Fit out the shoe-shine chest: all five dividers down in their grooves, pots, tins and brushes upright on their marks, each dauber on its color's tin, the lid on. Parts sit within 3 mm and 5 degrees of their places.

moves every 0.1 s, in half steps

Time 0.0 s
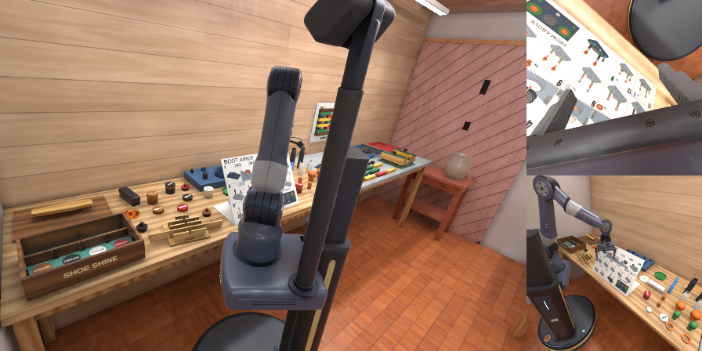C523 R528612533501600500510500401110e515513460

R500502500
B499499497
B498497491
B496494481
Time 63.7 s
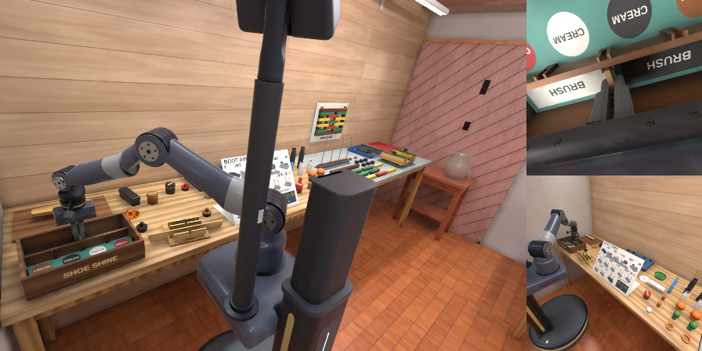C523 R355661448499600501425500433005e430564435

hold
hold
hold
R502500500500500500511
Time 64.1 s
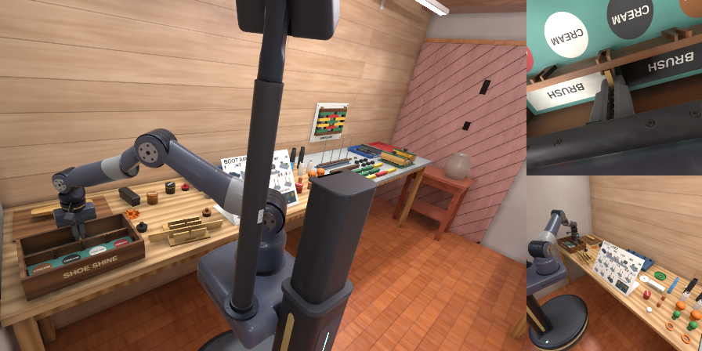C523 R355662448499600501425500433005e430565436

hold
hold
hold
R500490500
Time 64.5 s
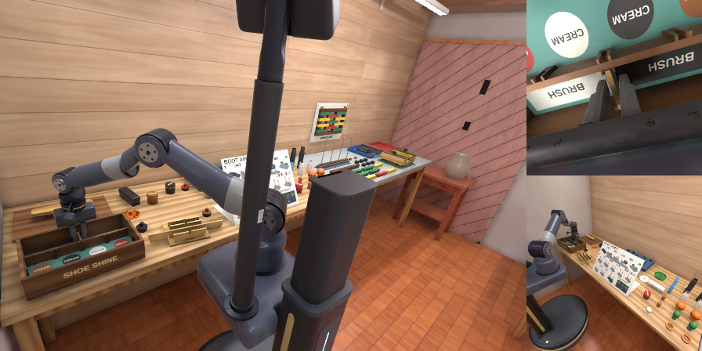C523 R355662448499600501425500433016e430564436

R500470500
R502444502500498500500
R506418502500496500500
R521416511500488500506
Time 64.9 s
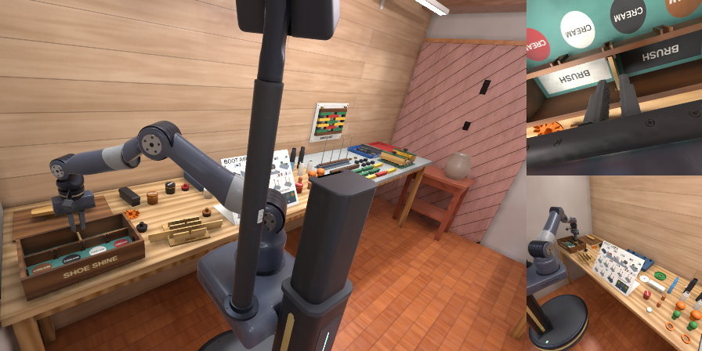C523 R356648448499600501427500431017e432558435

R551440527500474500500
R576470542500466500500
R583488547500464500500
R587496549500462500500
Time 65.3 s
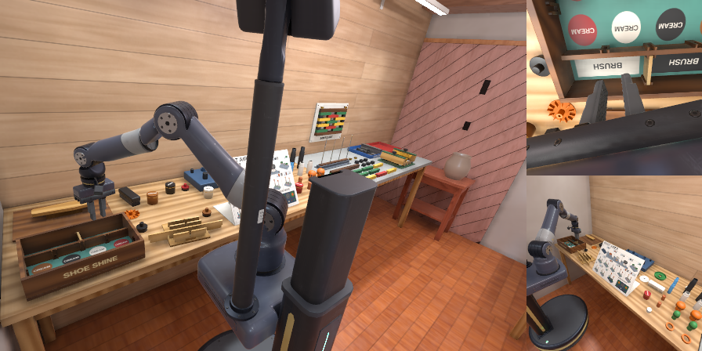C523 R371641457499600501446500416022e443544439

R587500549500462498500
R587500549500462498500
R585502547500462500500
R587502547500462500500
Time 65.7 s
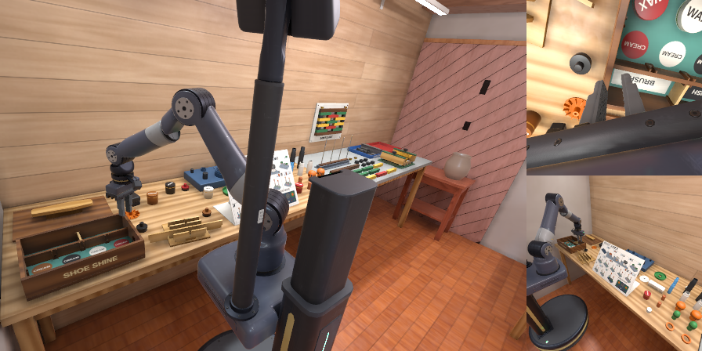C523 R388641466499600501469500405022e453534443

R583502547500464498500
R585500549500464498500
R587500549500462500500
R583502547502462500500
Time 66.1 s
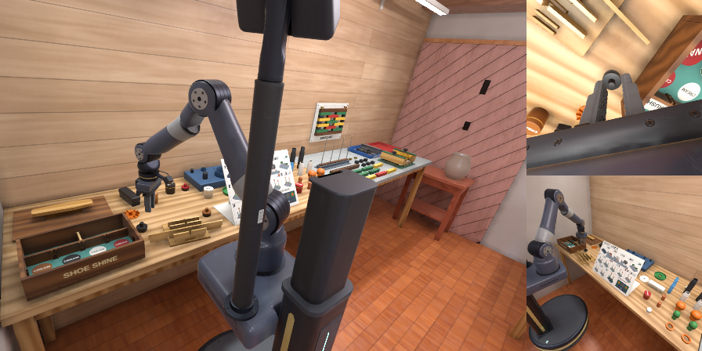C523 R409641477498600500500500400022e463527448

R585502547502462498500
R585502549500462498500
R585504549500462500500
R583514547500462500500
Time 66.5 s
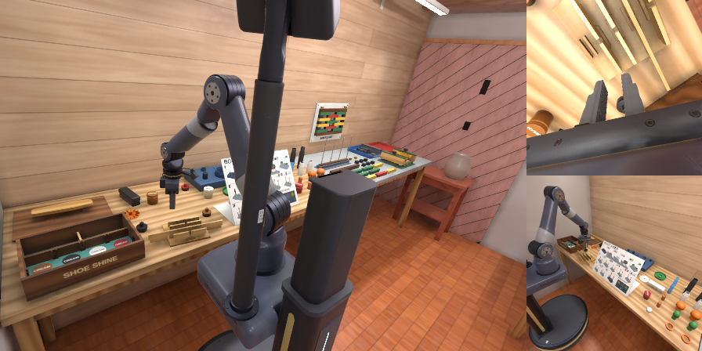C523 R427642487499600500528500404022e473523452

R580526545502462500500
R562540536502466498500
R537546520500474498500
R516540509500482498500
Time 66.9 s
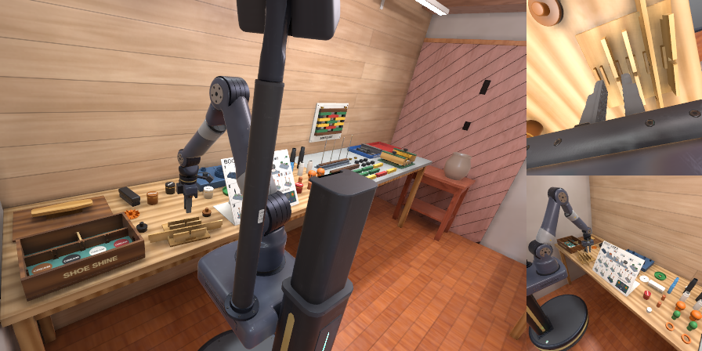C523 R438650494499600500549500413022e476524458

R506520502
hold
hold
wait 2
R500502498
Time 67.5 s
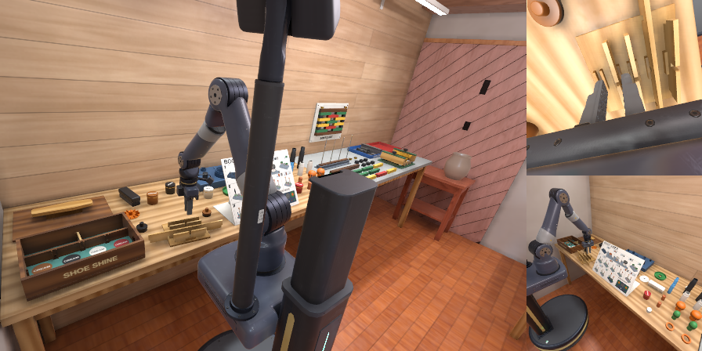C523 R439651494500600500551500414022e475525459

hold
hold
hold
R490514493
R483528489
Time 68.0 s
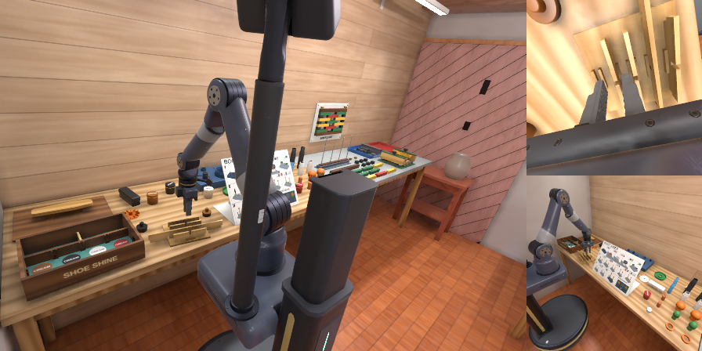C523 R437653493500600500551500414022e474526459

R486544491
R496550498
R500544500
R500530500
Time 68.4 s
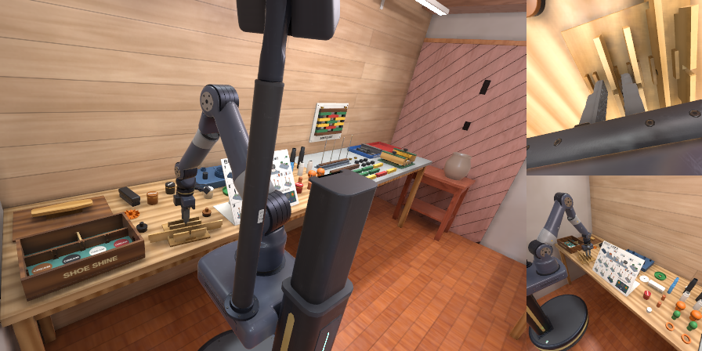C523 R436662492500600500550500414022e468531463

R500518500
R500510500
hold
hold
R502502500500500502478
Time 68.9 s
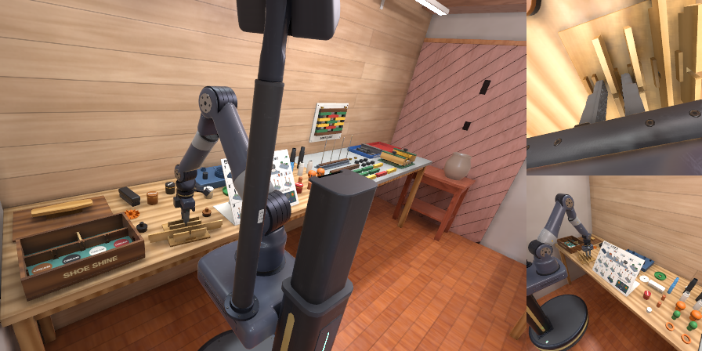C523 R436664492500600500551500414022e467533464

hold
R502502500500500500500
hold
hold
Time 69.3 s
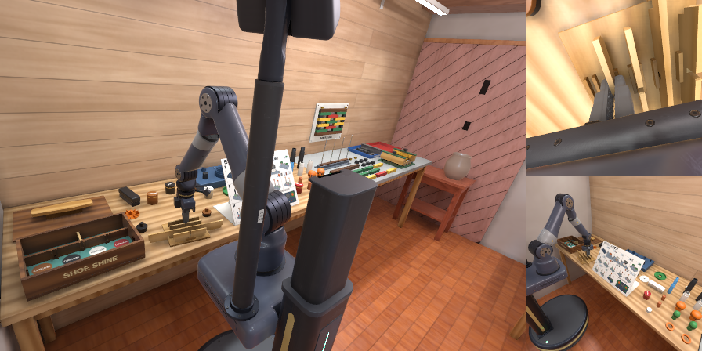C523 R436664492499600500551500414005e467532464

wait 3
R500488498
R500470498
R500448500
R498428498500502500500
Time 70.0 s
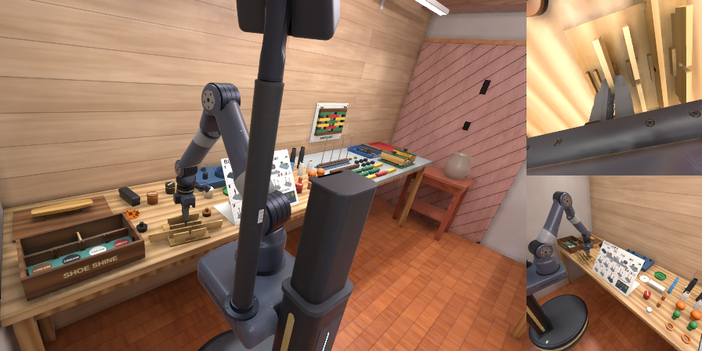C523 R436657492499600500551501414005e470529461

R487414485500516500500
R470416468500530500500
R447440447500536500500
R432470430498538500500
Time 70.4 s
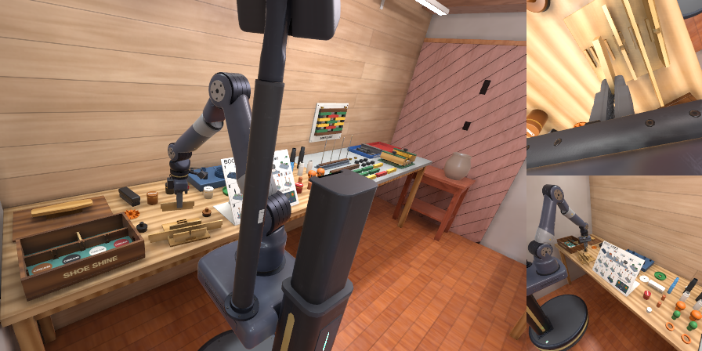C523 R429641486499600501534501406005e476521451

R422492421498538500500
R421502419498538500500
R423506419500538502500
R421506417500540502500
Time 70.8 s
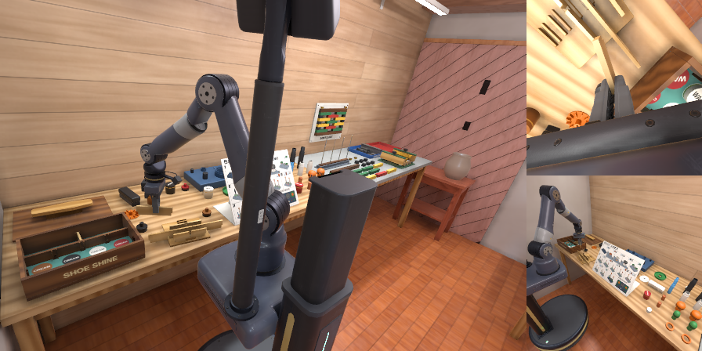C523 R412640469500600501506501400005e468523443

R421506417498540502500
R421506419498540500500
R423504419500540500500
R423506419500538502500
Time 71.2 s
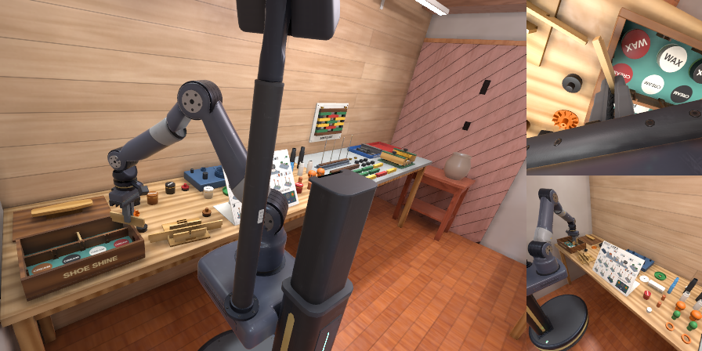C523 R395640451500600501477501403005e458528436

R422506421500538502500
R422506421498540500500
R421504419498540500500
R423504419500538502500
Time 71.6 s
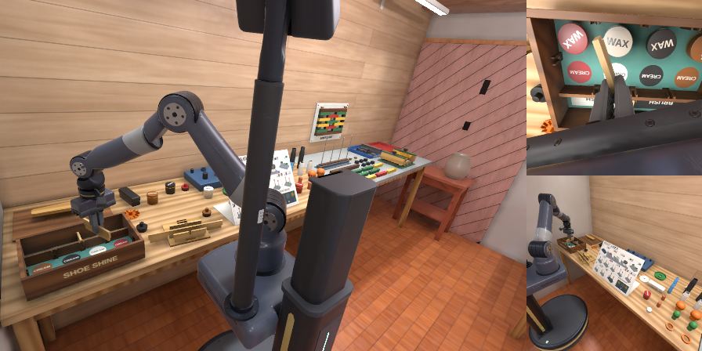C523 R377641434500600501450501414005e447537428

R423504419500538502500
R426504426500536502500
R439504440500530500500
R457504455498522500500
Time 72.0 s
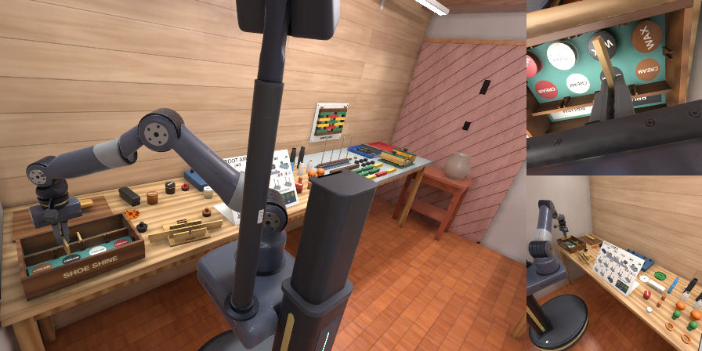C523 R361642418500600502429501429005e438548420

R479502477498512502500
R494502494
hold
hold
R502500500
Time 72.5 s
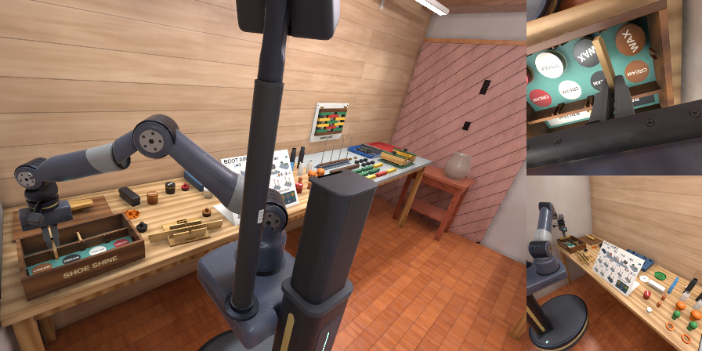C523 R358642415499600501426500433005e436551419

hold
hold
R502500502
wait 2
R502500500
R502504500
R502526500
R502546500
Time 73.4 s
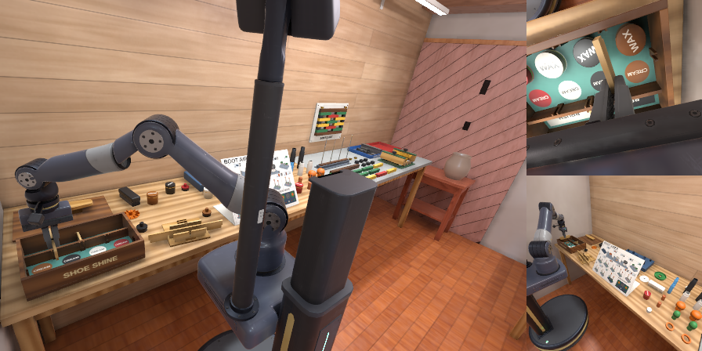C523 R358642416499600501426500433005e436551419

R500550500
R502538498
R504528498
R504516496
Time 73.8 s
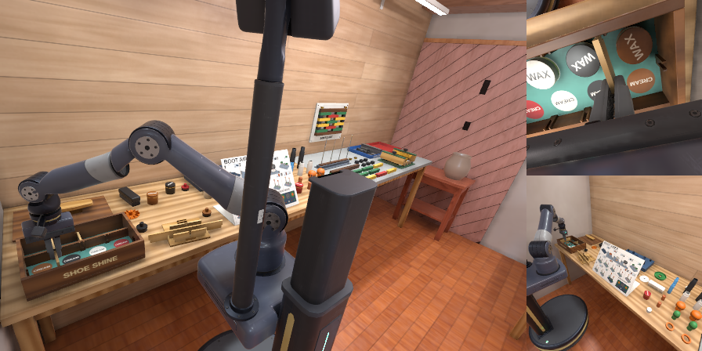C523 R359652415500600501426500433005e434555419

R502520498
R502526500
R504526500
R504522500
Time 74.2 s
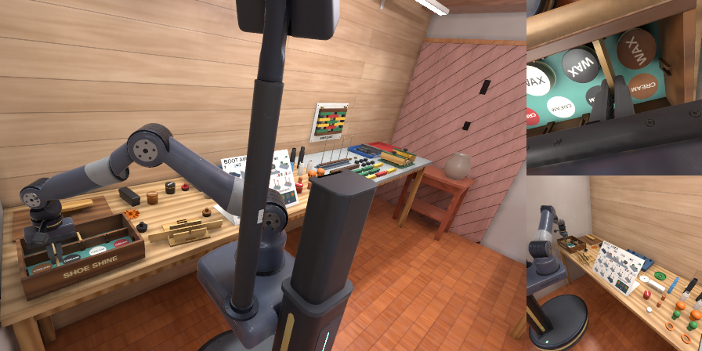C523 R359657415499600501426500433005e432557418

R504524500
R504526500
R504522500
R504518500
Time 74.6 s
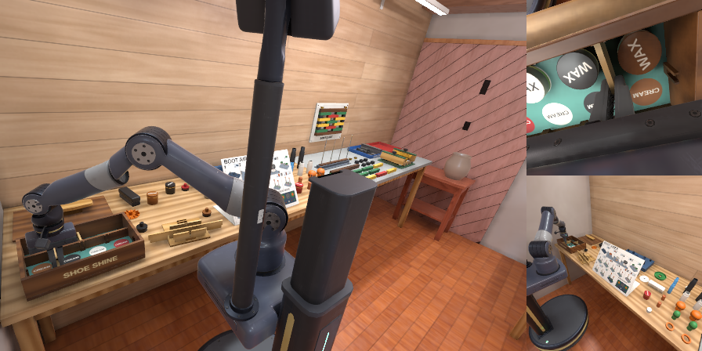C523 R359661415499600501426500433005e431559418

R506510500
hold
R508502500
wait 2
R502500500500500500500
hold
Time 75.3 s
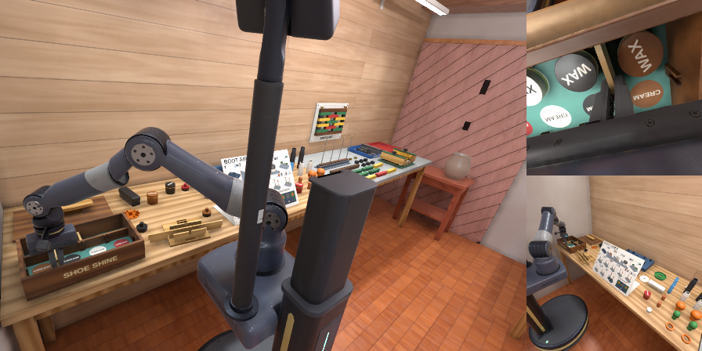C523 R359662415499600501426500433005e431560418

hold
hold
R502500500500500500511
hold
hold
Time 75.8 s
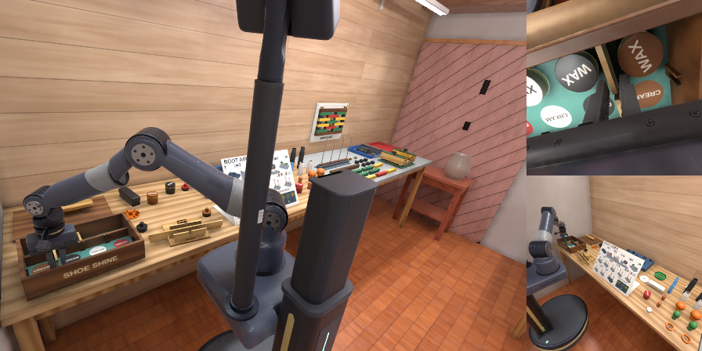C523 R359662415499600501426500433016e431560418

hold
R502494500
R506476500
R506450500
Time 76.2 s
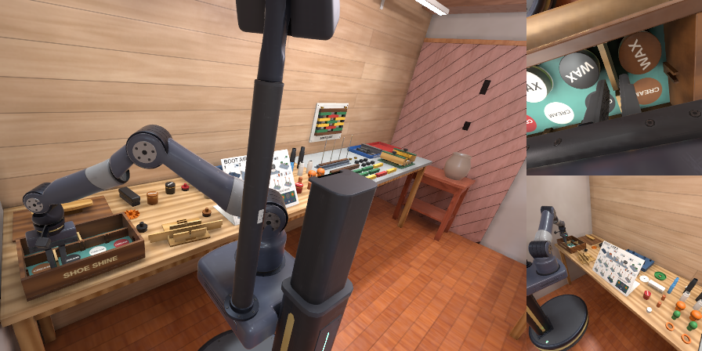C523 R360659415499600501426500433016e432558418

R506420502502498498500
R515410513502490500506
R544430539500478500500
R570462564500466500500
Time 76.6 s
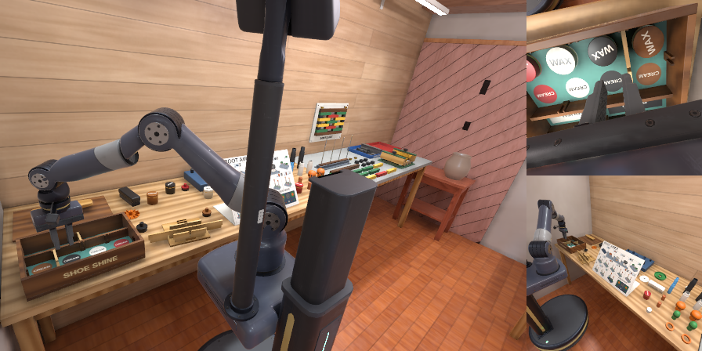C523 R364644419499600501431500427022e439546420

R582484573500462500500
R584494575500462498500
R586500577500462498500
R586502577500462500500
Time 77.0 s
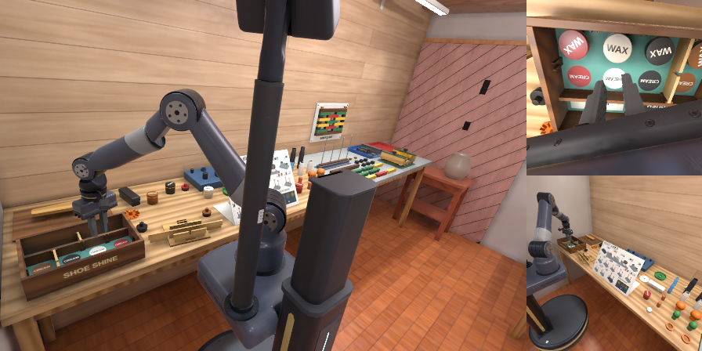C523 R384641436499600501458500409022e450534428

R588502575500462500500
R584500573500462498500
R582500575500462498500
R586500577502462500500
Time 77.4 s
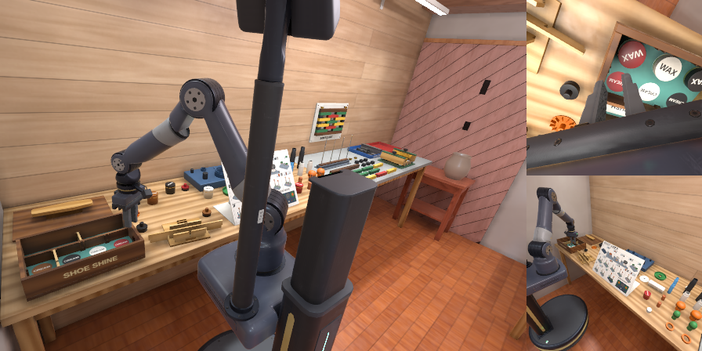C523 R402641453499600500485500401022e461526436

R586502575502462500500
R584502573500462498500
R584502577500462498500
R584502575502462500500
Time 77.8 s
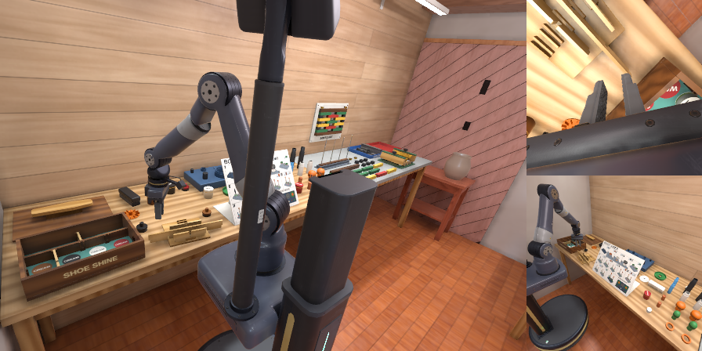C523 R421641468499600500513500401022e471521442

R584502575502462500500
R584508575500462500500
R578524571500462498500
R565538558502466498500
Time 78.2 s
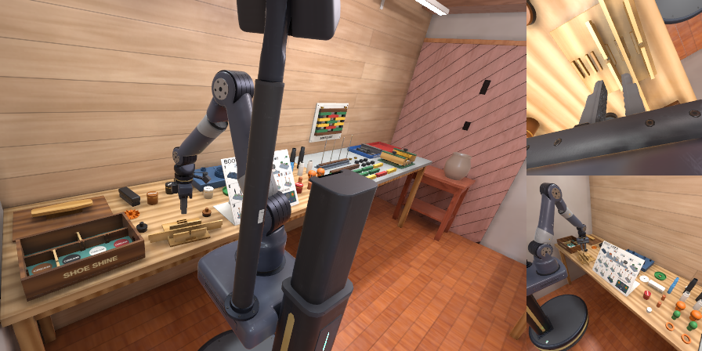C523 R438645484499600500540500409022e479520450

R542548536502472498500
R519542517502482500500
R508526506
R502508500500498500500
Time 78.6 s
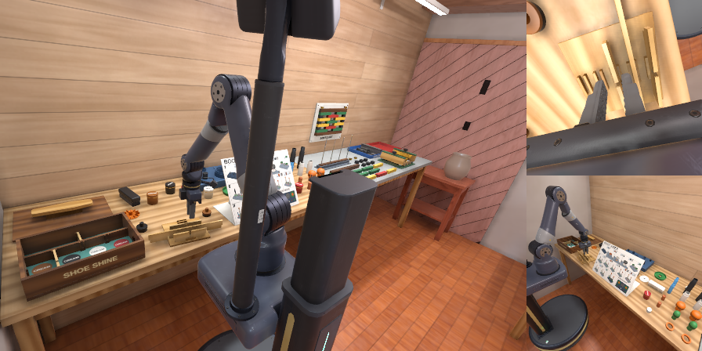C523 R443651487499600500550501414022e477523456

hold
hold
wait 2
R498504500
hold
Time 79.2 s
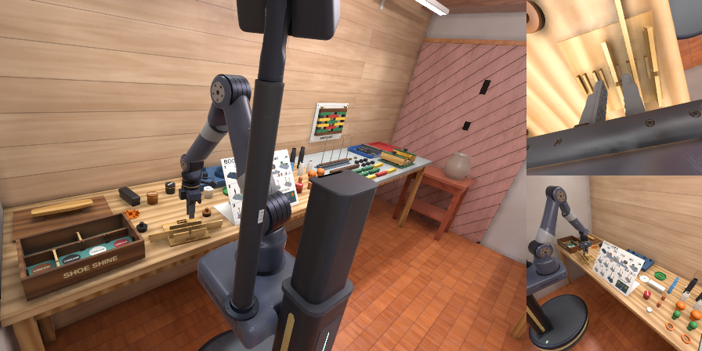C523 R442651487499600500550500414022e477523456

hold
hold
R492514494
R485528489
R486542491
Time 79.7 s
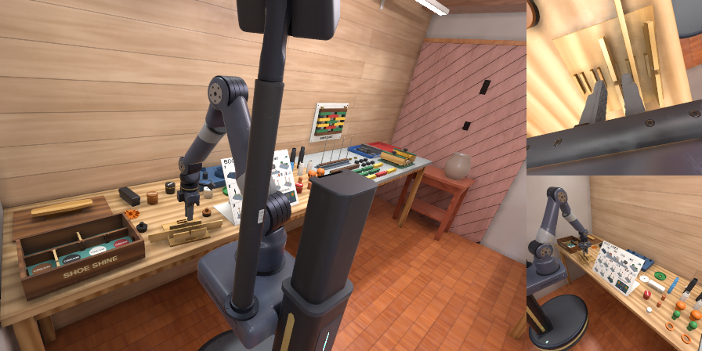C523 R440654486499600500550500414022e474524457

R494550498
R500544500
R500530500
R500518500
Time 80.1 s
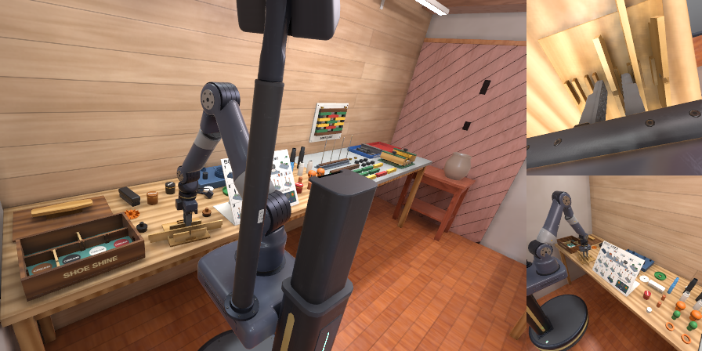C523 R440663486499600500550500414022e468529461

R500510500
hold
R502502500
R502502500500500500478
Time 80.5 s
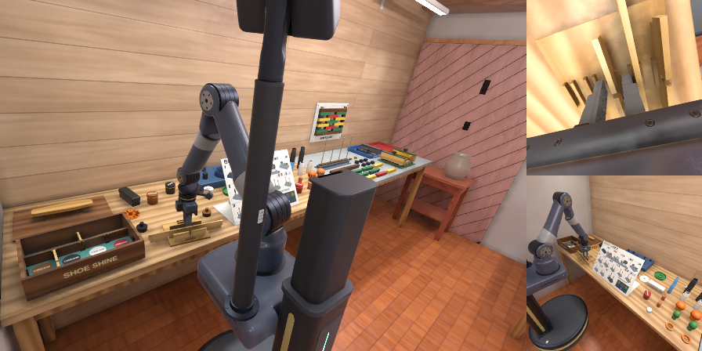C523 R440664486499600500550500414022e468530461

hold
hold
hold
hold
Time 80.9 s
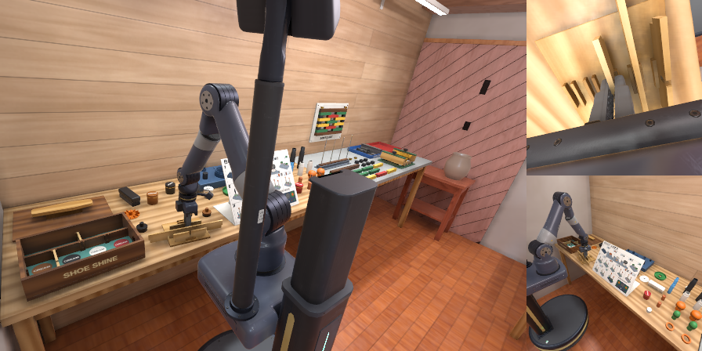C523 R440664486499600500550500414006e468530461

hold
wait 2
R500488500
R500470500
R500448500
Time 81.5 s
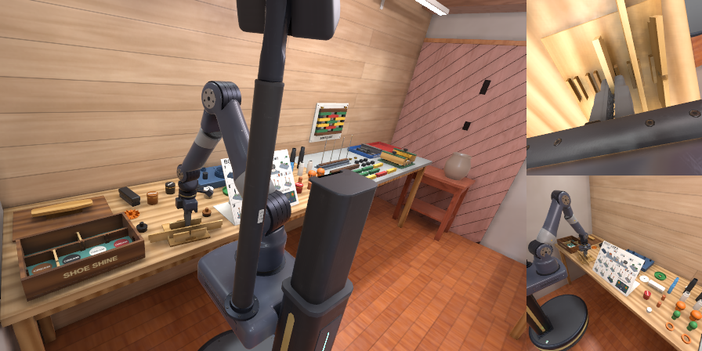C523 R440660486499600500550500414005e470528460

R500430498500502500500
R491420489500514500500
R479422481500528500500
R460442466500534500500
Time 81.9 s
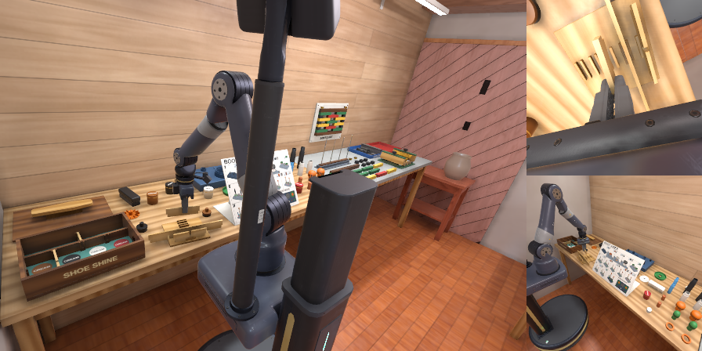C523 R436643483499600501538501407005e478520451

R445464451500538500500
R435486440500538500500
R431498440498538500500
R431504440498538500500
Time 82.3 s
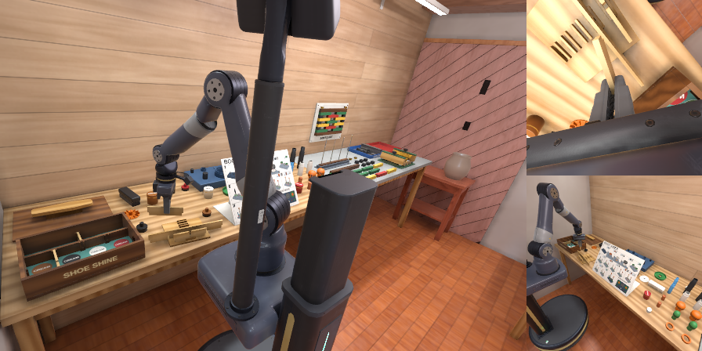C523 R422640471500600501511501401005e474520444

R431506440500540502500
R431506438500540502500
R431506440498538502500
R431504440498538502500
